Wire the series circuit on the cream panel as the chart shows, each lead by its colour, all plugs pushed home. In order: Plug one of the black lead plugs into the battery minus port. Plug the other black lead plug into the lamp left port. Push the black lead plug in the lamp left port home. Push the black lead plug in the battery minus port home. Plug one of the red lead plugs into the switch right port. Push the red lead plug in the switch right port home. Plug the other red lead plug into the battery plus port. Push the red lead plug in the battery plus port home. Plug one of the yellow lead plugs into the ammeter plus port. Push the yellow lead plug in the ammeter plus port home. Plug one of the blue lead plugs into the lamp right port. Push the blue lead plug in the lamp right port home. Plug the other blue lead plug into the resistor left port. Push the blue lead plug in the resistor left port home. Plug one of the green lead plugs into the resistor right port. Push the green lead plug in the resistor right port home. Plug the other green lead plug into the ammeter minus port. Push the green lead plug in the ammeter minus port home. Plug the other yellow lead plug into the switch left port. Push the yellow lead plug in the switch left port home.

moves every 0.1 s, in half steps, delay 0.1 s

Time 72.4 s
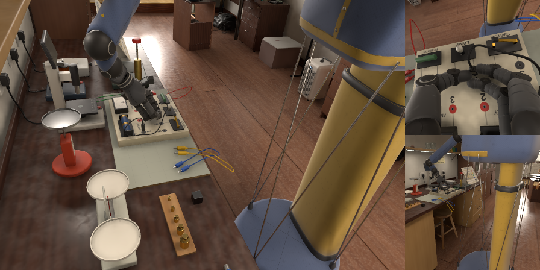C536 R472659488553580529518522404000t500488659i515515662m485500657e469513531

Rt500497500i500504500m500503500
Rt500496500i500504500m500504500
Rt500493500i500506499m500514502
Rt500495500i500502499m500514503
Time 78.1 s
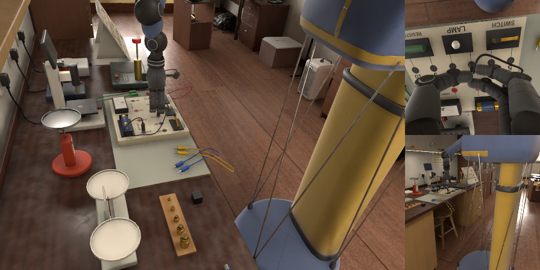C536 R471655488500600500519500402000t500489656i515513658m485501657e478502574

R504512507t500512494i500485495m500496497
R503506510
R503508510
R504510505t500513492i500484494m500495496
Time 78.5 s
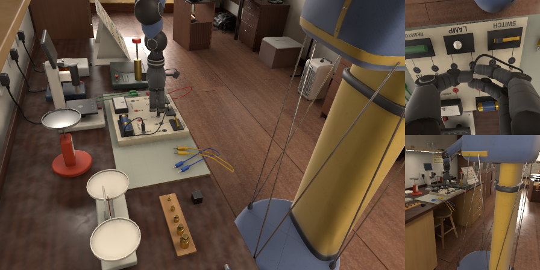C536 R471655488500600500519500402000t500493655i515509658m485502657e479502575

R505512505t500511494m500493496
R505514505t500511494i500487495
Ri500487495
hold
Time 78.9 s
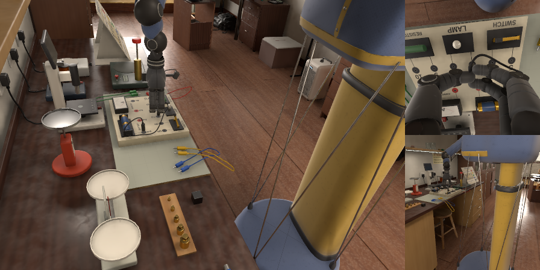C536 R471655488500600500519500402000t500494654i515508657m485502656e479502575

hold
R505514509
hold
R505514509
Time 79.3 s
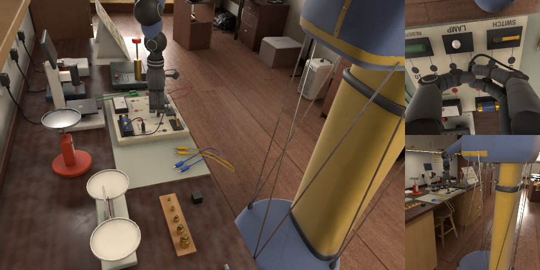C536 R471655488500600500519500402000t500495654i515508656m485503657e479502575

R505516509
hold
hold
hold
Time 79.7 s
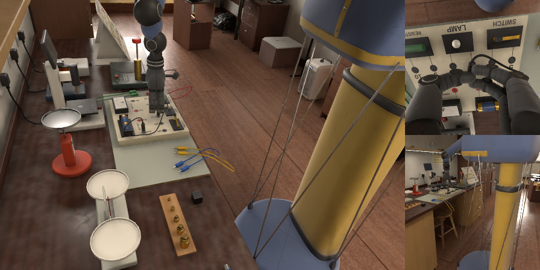C536 R470655488500600500519500402000t500495654i515507656m485503657e479502574

hold
R507506509
R507500509i500488497
R507500509t500504497i500493498m500497498
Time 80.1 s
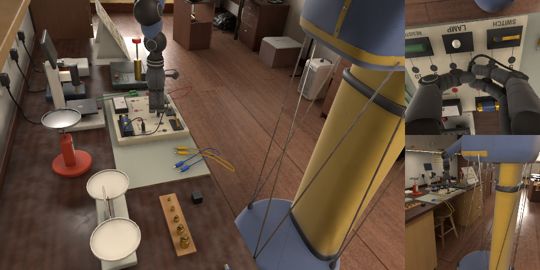C536 R470655488500600500519500402000t500495655i515507657m485503657e479502575

Rt500494501i500503501m500507501
R507502509t500486504i500510502m500514503
Rt500485505i500511503m500513503
Rt500488503i500510503
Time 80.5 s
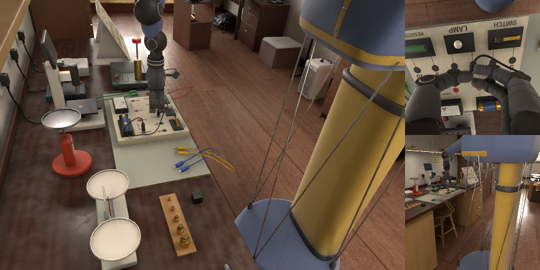C536 R471655489500600500519500402007t500484658i515514658m485514659e479502576

Rt500495501i500508504
Rt500499500i500507504
Rt500501500i500507504
R505496496
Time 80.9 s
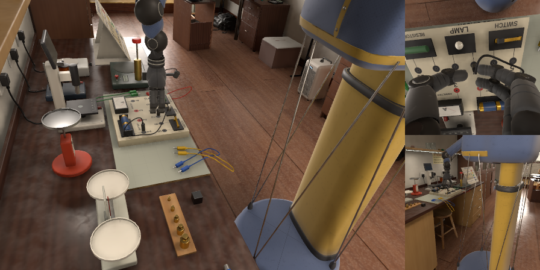C536 R471655489500600500519500402017t500480659i515520660m485518660e479502576

R505490495i500501501e496490495
R504488493i500497499e496490495
Ri500496499
Ri500497499
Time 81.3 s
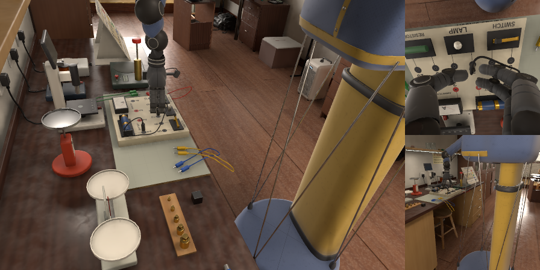C536 R471654488500600500519500402016t500480659i515520661m485518660e479501575

R502498499
hold
Ri500499500
R501498498
hold
R501498498
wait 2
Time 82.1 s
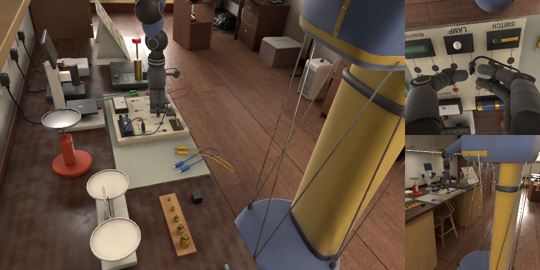C536 R471654488500600500519500402015t500480659i515518660m485518660e478501574

R502498499500480500500e505510509
R500500500500464500500t500504500i500496500m500496500e509520516
R501500502500472500500t500505500i500495500m500495500e510524514
Rt500505500i500495500m500495500
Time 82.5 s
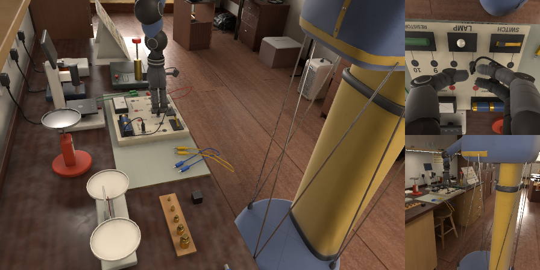C536 R471654488500600500535500406009t500483659i515515660m485515660e480504576

Rt500504500i500495500m500495500
Rt500504500i500499500m500495500
Rt500504500m500495500
Rt500499499m500495500
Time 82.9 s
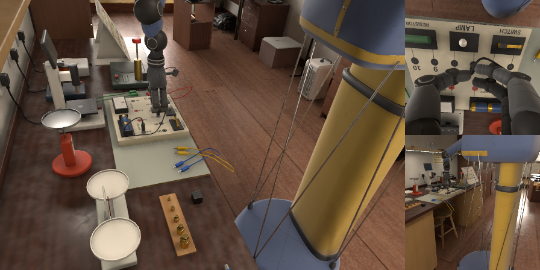C536 R471654488500600500536500407001t500487659i515513661m485509660e480504576

Rm500495500
Rm500495500
Rt500504499i500497499m500499499
hold
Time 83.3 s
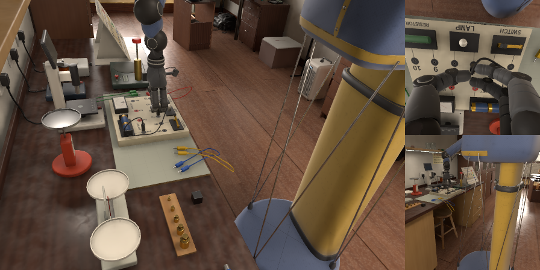C536 R471654488500600500536500407000t500486658i515513660m485504660e480504576

Rt500504499m500501499
R504500499t500503499i500497499
R504504499m500499500
R503508497
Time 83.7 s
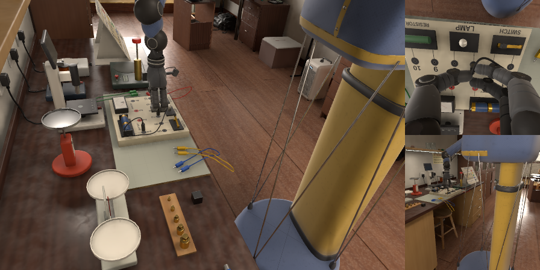C536 R471654488500600500536500407000t500489658i515513660m485505659e480504577

R501510498
R502512499
R502514501
R502516501
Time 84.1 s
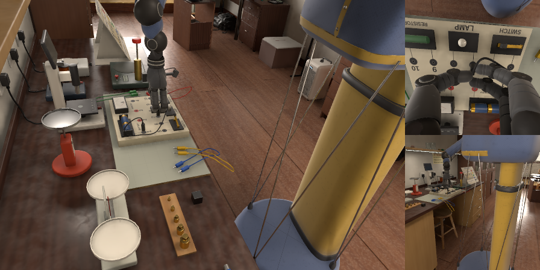C536 R471655488500600500536500407000t500489657i515513660m485504659e480505576

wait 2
R502504499
R502500499t500501500i500497500
Ri500499500
Rt500499500i500501500m500501500
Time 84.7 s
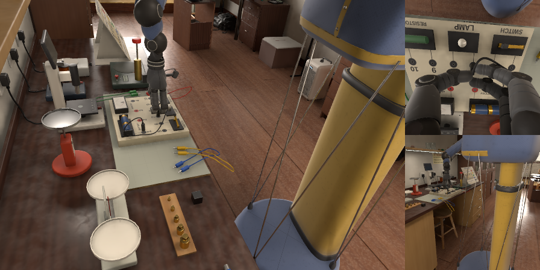C536 R471656488500600500536500407000t500489657i515513660m485504659e480505576

Rt500498500i500503500m500502500
Rt500496500i500504500m500504500
Rt500494501i500505500m500505500
Rt500494501m500511500
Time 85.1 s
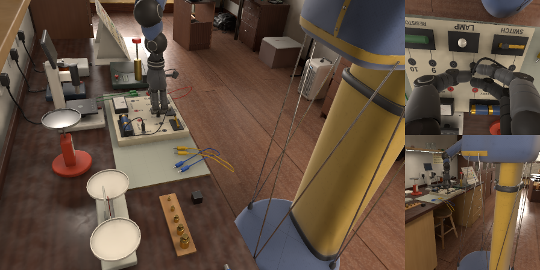C536 R471656488500600500536500407004t500485657i515517660m485508659e480505576

R504496499t500496501i500501501m500510501
Rt500497501
hold
R502496499
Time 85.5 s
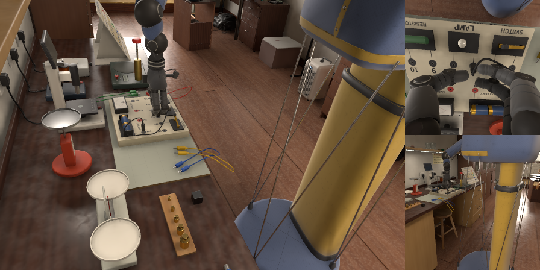C536 R471656488500600500536500407014t500481658i515518660m485517660e480505576

R501490498m500501500
R503484495
hold
hold
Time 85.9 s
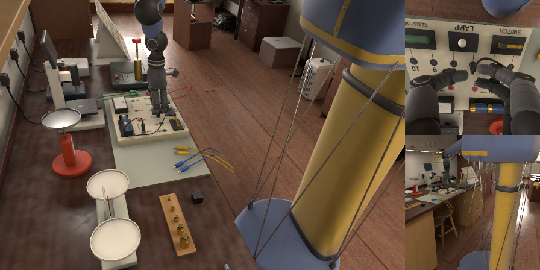C536 R471654488500600500536500407015t500480659i515518660m485518660e480504576

hold
R500472492
R500444485500498500500e496468501
R496422476e493452496
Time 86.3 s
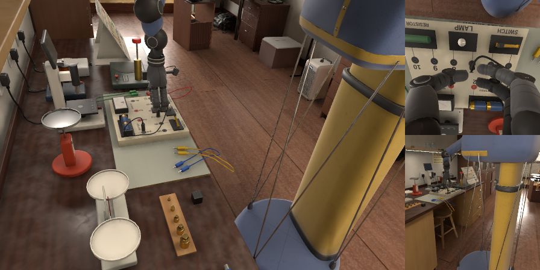C536 R471649487500600500536500407015t500480659i515518660m485518660e479501577

R492418463502496499500
R481436433502492499500
R473468410502490499500
R471510404500490500500e468512407
